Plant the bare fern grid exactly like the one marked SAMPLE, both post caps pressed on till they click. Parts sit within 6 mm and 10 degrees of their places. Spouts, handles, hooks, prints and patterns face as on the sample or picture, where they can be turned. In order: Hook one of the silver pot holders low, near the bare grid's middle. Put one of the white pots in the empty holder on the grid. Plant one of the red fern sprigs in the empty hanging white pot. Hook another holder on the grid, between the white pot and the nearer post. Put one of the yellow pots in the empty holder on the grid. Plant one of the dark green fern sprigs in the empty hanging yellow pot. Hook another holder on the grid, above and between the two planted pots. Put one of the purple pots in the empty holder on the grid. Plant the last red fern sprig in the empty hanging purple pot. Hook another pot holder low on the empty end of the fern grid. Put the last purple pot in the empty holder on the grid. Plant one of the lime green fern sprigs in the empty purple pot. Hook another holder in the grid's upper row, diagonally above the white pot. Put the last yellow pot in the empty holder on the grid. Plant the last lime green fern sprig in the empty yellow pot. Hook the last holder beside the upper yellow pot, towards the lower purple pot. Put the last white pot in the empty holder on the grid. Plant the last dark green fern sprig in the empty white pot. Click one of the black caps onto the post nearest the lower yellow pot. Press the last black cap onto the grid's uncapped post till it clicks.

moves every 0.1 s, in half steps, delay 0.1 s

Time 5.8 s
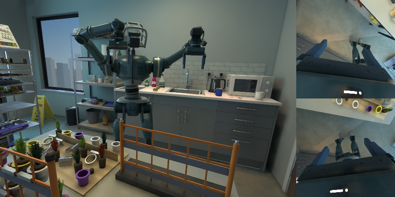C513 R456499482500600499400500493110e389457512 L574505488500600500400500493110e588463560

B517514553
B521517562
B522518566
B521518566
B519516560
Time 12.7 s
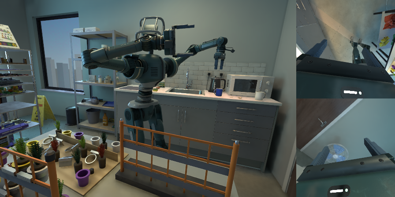C513 R545480417592506461483417448110e421500447 L645505556500600500430500429110e607462619

R353646405599566512500
R341644428593570513500
R338638461588568512500
R341628491582564511500
R346616517578562510500
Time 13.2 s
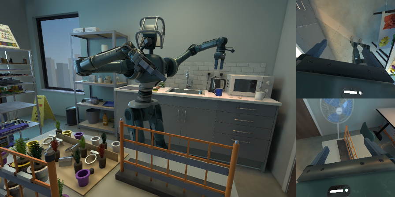C513 R503520399556562445442481421110e406509461 L645505556500600500430500429110e607462619

R350604534574562511500e465524555
R344594535566564510500
R336582525555568511500
R330568520546568513500
R337554521536564515500
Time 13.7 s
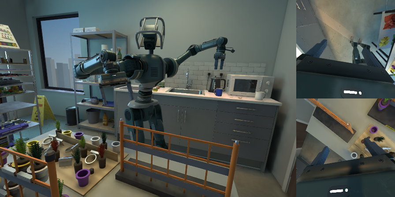C513 R460547407523593471406514469110e397513479 L645505556500600500430500429110e607463619

R352540526530558514500
R370528532525550513500
R389520534521542512500
R409512532517534511500
R430506527512528508500
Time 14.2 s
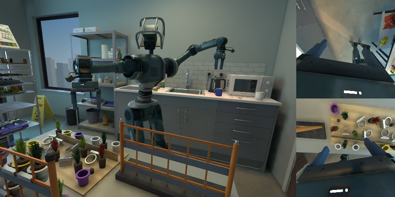C513 R423556416503599490402505520110e393510491 L645505556500600500430500429110e607463619

R453504520508520507500
R474502514505512503500
R489500504502504502500
hold
hold
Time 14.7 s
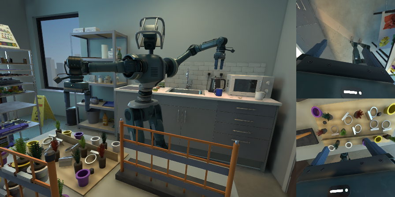C513 R414556420499600495405500533110e392509494 L645505556500600500430500429110e607463619

hold
R494516501499484496460
R487532505500464490460
R479550509498444482460
R473562510495430478460
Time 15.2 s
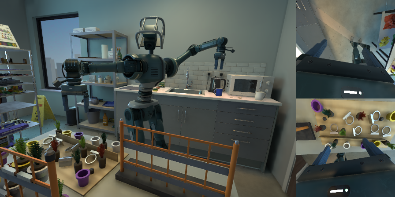C513 R412561421504600495401505514097e392510495 L645505556500600500430500429110e607463619

R470570513491420475460e501536524
R468572515484416475460e503542524
R467572519478416474460e505544525
R467572526472416475460e509550521
R467572529466418477460e512554520
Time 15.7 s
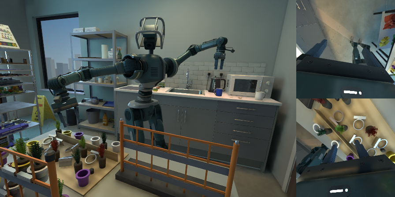C513 R403583426534594496428523434047e393522503 L645505556500600500430500429110e607463619

R468572533462422477500
R471574535459428480500
R475574534460438484500
R483562524471458490500
R490546512485476495500
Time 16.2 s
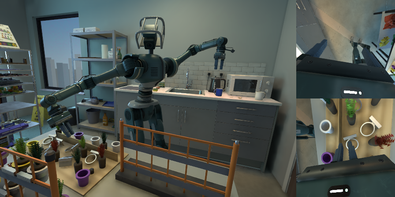C513 R396603435553584492482502402016e398536505 L645505556500600500430500429110e607462619

R495524505494490499500
R498508500
hold
hold
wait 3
R502520502500502500500
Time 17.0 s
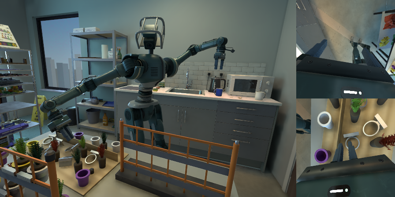C513 R395606435554584492486499401016e398538504 L645505556500600500430500429110e607462619

R504542501500506498500
R506552501
R508550500500502500500
R510538500
R508524500
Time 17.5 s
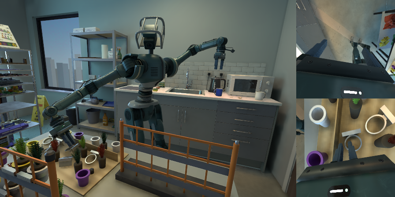C513 R397617436555583490483500401016e402543501 L645505556500600500430500429110e607462619

hold
R500504500
hold
hold
R500498500500500500484
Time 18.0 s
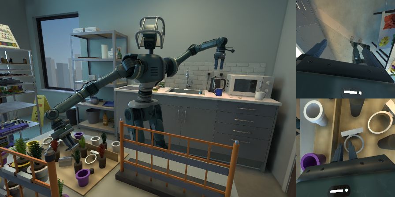C513 R398620436554583490483500401016e402544501 L645505556500600500430500429110e607462619

hold
hold
hold
hold
hold
R500480500
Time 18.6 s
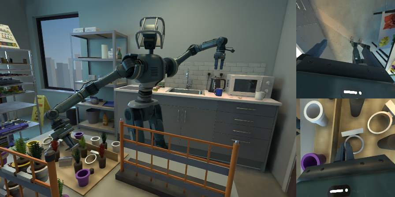C513 R398619436554583490483500401005e402544501 L645505556500600500430500429110e607462619

R502456498500502500500
R503438493504506501500
R503428487509510502500
R509412478513516501500
R520398471517522503500
